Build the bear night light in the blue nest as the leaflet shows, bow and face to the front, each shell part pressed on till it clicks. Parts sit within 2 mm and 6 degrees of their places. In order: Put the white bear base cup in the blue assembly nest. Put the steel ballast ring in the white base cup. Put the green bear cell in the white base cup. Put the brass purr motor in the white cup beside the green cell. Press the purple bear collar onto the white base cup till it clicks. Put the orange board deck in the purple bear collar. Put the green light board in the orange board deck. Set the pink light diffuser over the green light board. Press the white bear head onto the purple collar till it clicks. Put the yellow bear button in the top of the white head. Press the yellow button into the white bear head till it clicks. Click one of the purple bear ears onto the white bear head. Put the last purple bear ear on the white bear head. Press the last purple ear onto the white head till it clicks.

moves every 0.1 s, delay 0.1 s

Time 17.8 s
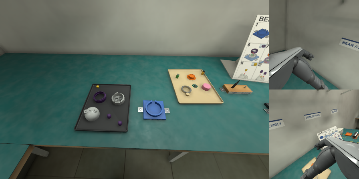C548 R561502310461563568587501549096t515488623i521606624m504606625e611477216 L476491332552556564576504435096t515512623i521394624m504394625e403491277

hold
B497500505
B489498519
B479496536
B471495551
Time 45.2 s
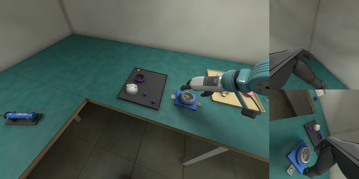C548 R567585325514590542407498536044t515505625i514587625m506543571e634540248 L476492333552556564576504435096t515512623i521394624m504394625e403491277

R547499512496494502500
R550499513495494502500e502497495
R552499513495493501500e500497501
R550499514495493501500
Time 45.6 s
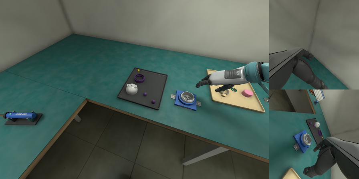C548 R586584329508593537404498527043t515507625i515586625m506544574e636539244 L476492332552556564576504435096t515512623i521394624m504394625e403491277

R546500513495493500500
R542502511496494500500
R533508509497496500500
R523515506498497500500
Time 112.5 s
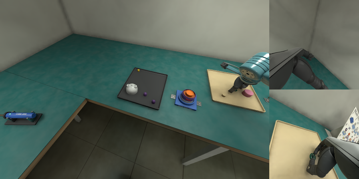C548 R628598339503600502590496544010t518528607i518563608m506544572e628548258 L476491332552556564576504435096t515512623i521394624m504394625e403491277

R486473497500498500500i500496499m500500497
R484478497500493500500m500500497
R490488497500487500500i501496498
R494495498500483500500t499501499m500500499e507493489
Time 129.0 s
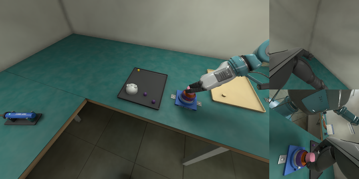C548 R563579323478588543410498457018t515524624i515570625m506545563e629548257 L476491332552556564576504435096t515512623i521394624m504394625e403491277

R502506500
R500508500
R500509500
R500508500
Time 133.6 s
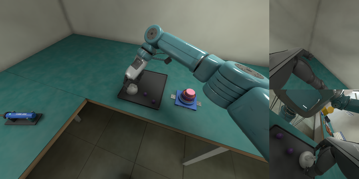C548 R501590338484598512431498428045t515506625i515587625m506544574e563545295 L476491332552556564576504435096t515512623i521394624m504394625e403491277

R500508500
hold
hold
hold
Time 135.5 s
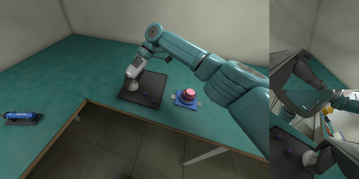C548 R501585338484598512431498428033t515512624i515577626m506544570e563545295 L476491332552556564576504435096t515512623i521394624m504394625e403491277

R508461497500506500500
R508471498500510500500m500500497
R507481499500515500500
R505486498500518500500m500500497
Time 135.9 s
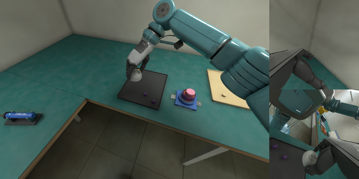C548 R505570337486598514423498436033t515513624i515577626m506544566e570536296 L476491332552556564576504435096t515512623i521394624m504394625e403491277

R505487498500518500500
R507485498500518501500
R508483498499518501500m500501498
R509481497499518501500e523488493
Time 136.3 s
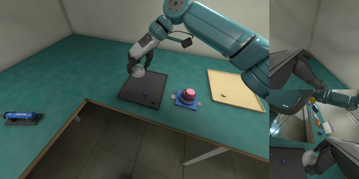C548 R508564336490598518409498459033t515513624i515577626m506544564e581535294 L476491332552556564576504435096t515512623i521394624m504394625e403491277

R510480497500519500500
R511480497500519500500
R511481497500518500500
R510481498500518500500
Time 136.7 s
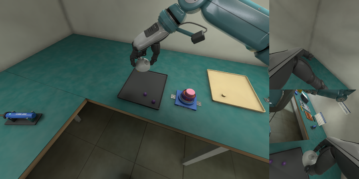C548 R512556335495598520401498486033t515513624i515577626m506545563e590530291 L476491332552556564576504435096t515512623i521394624m504394625e403491277

R510480498500519500500
R510480497499519500500
R510480497499518500500
R511480498500518500500e509480491
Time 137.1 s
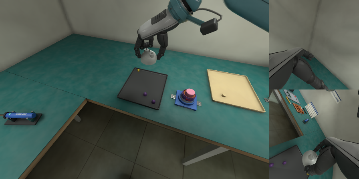C548 R517547334501598520401498514033t515513624i515577626m506545563e596524287 L476491332552556564576504435096t515512623i521394624m504394625e403491277

R511481498500518500500
R511482497500519500500
R510484498500519500500
R510486498500518500500
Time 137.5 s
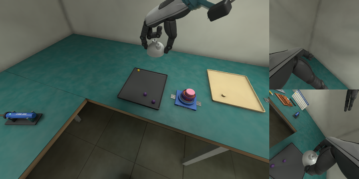C548 R521539333506598519408498540033t515513624i515577626m506545563e600516284 L476492332552556564576504435096t515512623i521394624m504394625e403491277

R510488497500518500500
R510489498500519500500
R511491498500519500500
R511493498500518500500e503485491
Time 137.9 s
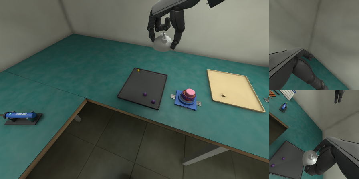C548 R526534332511598517423498564033t515513624i515577626m506545563e601510280 L476492332552556564576504435096t515512623i521394624m504394625e403491277

R510494498500518500500
R510495498500518500500
R511497498500518500500
R512499498500519499500
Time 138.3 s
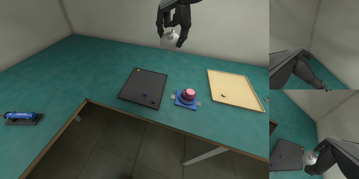C548 R531532331515598513443498582033t515513624i515577626m506545563e602505277 L476492332552556564576504435096t515512623i521394624m504394625e403491277

R512501497500519499500
R512503497500518500500
R513504498500518500500
R513506498500519500500
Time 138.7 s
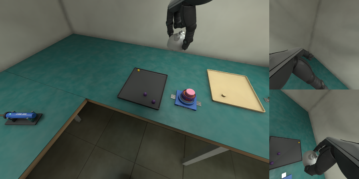C548 R536533330518598509467498594033t515513624i515577626m506545563e602502276 L476492332552556564576504435096t515512623i521394624m504394625e403491277

R512508497500519500500
R513510497500518500500e498495498
R513512498500518500500
R513514498500518500500
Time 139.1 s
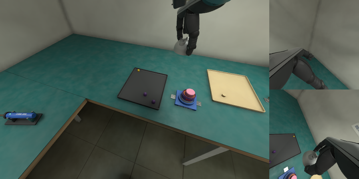C548 R542536329519598503494498600033t515513624i515577626m506545563e601500275 L476492332552556564576504435096t515512623i521394624m504394625e403491277

R513515498500518499500
R513517498499519499500
R513518497499519500500
R513518497500518500500
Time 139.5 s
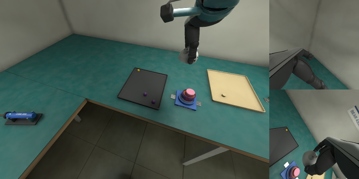C548 R547543328520598497522498597033t515513624i515577626m506545563e600501276 L476492332552556564576504435096t515512623i521394624m504394625e403491277

R513518498500518500500e498501502
R513518498500518500500e495495500
R513518498500519500500e495493499
R512517498500519500500e492491499
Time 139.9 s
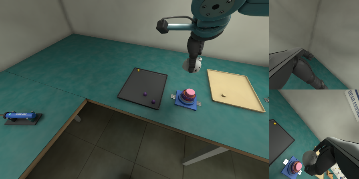C548 R553551326518598492547498588033t515513624i515577626m506545563e599501277 L476491332552556564576504435096t515512623i521394624m504394625e403491277

R511516498500518500500e490491500
R509515498500518499500e489492501
R508513499500518500500e487494503
R508516499500517500500e491502506
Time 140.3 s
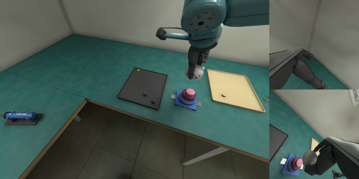C548 R557558325516598487570498572033t515513624i515577626m506545563e595497277 L476491332552556564576504435096t515512623i521394624m504394625e403491277

R509522498500514500500
R510532498500510500500
R510541498
R507541498
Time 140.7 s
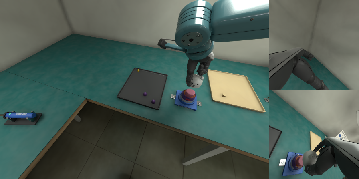C548 R561569325513598485582498558033t515513624i515577626m506545563e594501280 L476491332552556564576504435096t515512623i521394624m504394625e403491277

R503530499
R501517500
R500507500
hold
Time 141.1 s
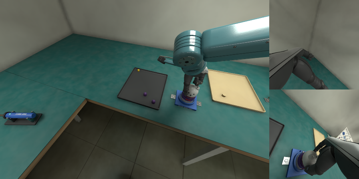C548 R563580324513598485582498558033t515513624i515577626m506545563e595508283 L476491332552556564576504435096t515512623i521394624m504394625e403491277

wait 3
R501501500500502500500e498498500
R502503501500503499500e496500502
R501507501e498502502
R500510500500501500500e498504503
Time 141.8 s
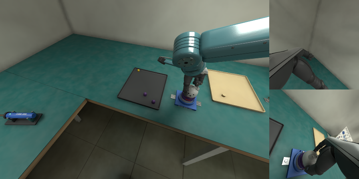C548 R563581324513598485583498556033t515513624i515577626m506545563e594508283 L476492332552556564576504435096t515512623i521394624m504394625e403491277

R500507500
R500502500
hold
R500501500500500500500
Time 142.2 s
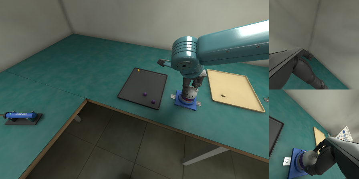C548 R563584325513598485583497555033t515513624i515577626m506545563e594509284 L476492332552556564576504435096t515512623i521394624m504394625e403491277

Rt500513499i501486497m500500501
R500502500t502525496i503475494m500500502
R500503500t503538490i505463487
Rt504539490m500500501
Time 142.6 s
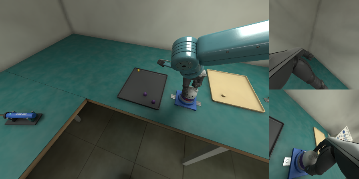C548 R563584325513598485583497555033t515513624i516576625m506545564e594509284 L476492333552556564576504435096t515512623i521394624m504394625e403491277

R500504500t504539489i502462486m500500499
R499507501t510538490
R499510500t514538490
R500512499t516538490m500500499
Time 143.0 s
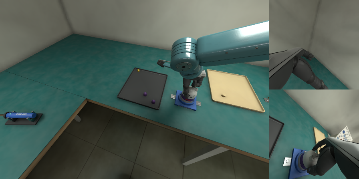C548 R563584325514598485583497555031t507514624i521575625m506545563e594509284 L476492333552556564576504435096t515512623i521394624m504394625e403491277

R501514499
R500515499t509539489
R500517499
hold
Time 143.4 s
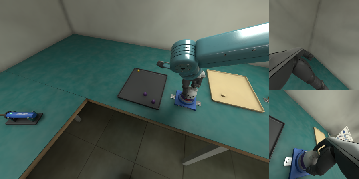C548 R563585325514598486583496555031t508514624i519575625m506545563e594510285 L476492333552556564576504435096t515512623i521394624m504394625e403491278

hold
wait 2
R501506499t506520498i500480496
R501500499t501500500i500499500
R501499499t500499500i500501500
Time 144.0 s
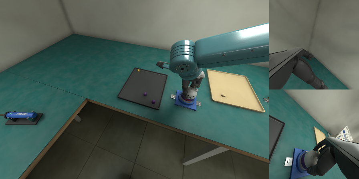C548 R563585325514598486583497555031t507514624i519575625m506545563e594510285 L476492333552556564576504435096t515512623i521394624m504394625e403491278

Rt499499500i500502500
Rt499499500i500502500
Rt500498500i500502500
R499498499t504493500i499509500m500499504
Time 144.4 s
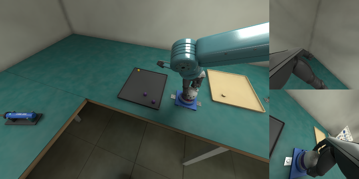C548 R563585325513598485583497555036t507511624i519578625m506545563e594510285 L476491332552556564576504435096t515512623i521394624m504394625e403491277

R498496499t506495500i498509500m500499506
Rt506497500i497506500m500500507
Rt505501501m500500506
R500500500i498499500m500500506
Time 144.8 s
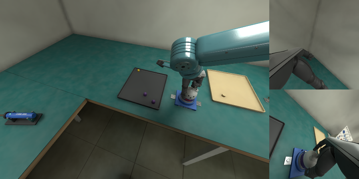C548 R563584324513598485583497555044t512506624i517587625m506544568e594509284 L476491332552556564576504435096t515512623i521394624m504394625e403491277

hold
Rt501501500
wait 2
Rt501503500i500495500
Rt501504500
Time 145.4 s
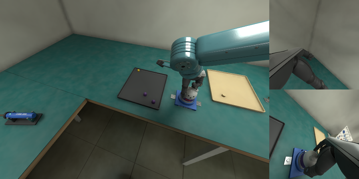C548 R563584324513598485583497555042t515508624i515586625m506544574e594509284 L476492332552556564576504435096t515512623i521394624m504394625e403491277

Rt500504500i500495500
Rt500504500i500495500
Rt500504500i500495500
Ri499500500
Rt500504500i500495500
Rt501517498i502482497m500500498
Rt502528494i504470493m500500497
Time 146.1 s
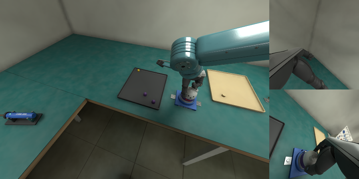C548 R563584324513598485583497555034t515513624i515580626m506544574e594509284 L476492332552556564576504435096t515512623i521394624m504394625e403491277

Rt502532492i504468491
Rt502534491i503467490m500500497
Ri503466490m500500497
R500500500500501500500m500500497
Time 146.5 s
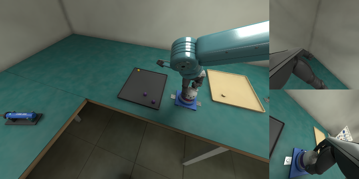C548 R563584324513598485584497555031t515515624i515578625m506544571e594509284 L476492332552556564576504435096t515512623i521394624m504394625e403491277

R500500500500504500500m500500497
R500500500500506500500
R500500500500507500500m500500497
R501500500500507500500
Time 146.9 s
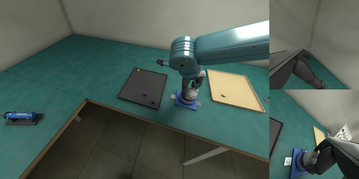C548 R562584324512598484586498551031t514515624i514577625m506544567e593510285 L476492332552556564576504435096t515512623i521394624m504394625e403491277

R501500500500507500500m500500497
R500500500500505499500
R500500500500503499500
Rt505533491m500501499
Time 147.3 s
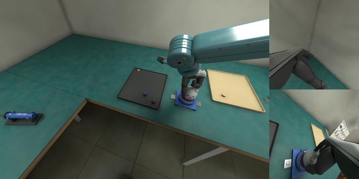C548 R562584324511598483590497543031t513515624i515577625m507544564e592511286 L476492332552556564576504435096t515512623i521394624m504394625e403491277

hold
hold
hold
R501500500500503500500
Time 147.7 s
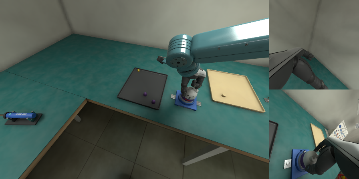C548 R563584324511598483591497542031t514515624i515577625m506545563e591511286 L476492332552556564576504435096t515512623i521394624m504394625e403491277

R501500500500505500500
R500500500500506500500
R500500500500506500500
hold
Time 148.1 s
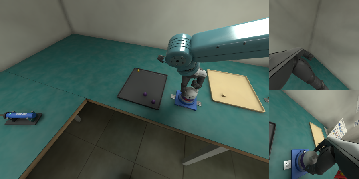C548 R563584324510598482593497537031t514515624i515577625m506545563e591511286 L476492332552556564576504435096t515512623i521394624m504394625e403491277

hold
hold
hold
hold
R500500500500504500500e498498500
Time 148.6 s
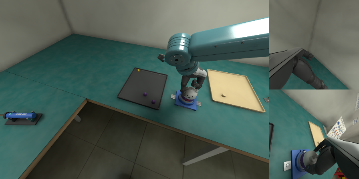C548 R563584324510598482594497534031t514515624i515577625m506545563e590511287 L476492332552556564576504435096t515512623i521394624m504394625e403491277

R501500500500507500500e496498501
R501500500500508500500
R500500500500508500500
R500500500500508500500
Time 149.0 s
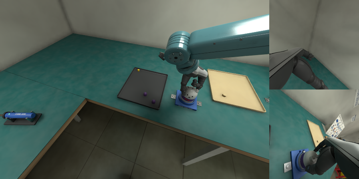C548 R563583324508598481596497527031t513515624i515577625m506545563e589510286 L476491332552556564576504435096t515512623i521394624m504394625e403491277

R500500499500508500500
hold
R500500500500502500500
Rt506533491i504467490
